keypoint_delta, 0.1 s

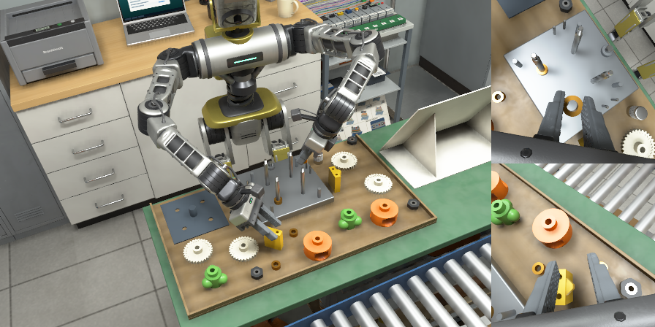R -17 950 815, 63 76 -17, -26 1 -97, 35. L 76 895 1023, -43 88 19, 41 0 91, 21. Base. Camera 1065, -6 66 75, 100 9 0

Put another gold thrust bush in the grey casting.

R498529481507494476494493480 L498500495496500490503500506 B500500500
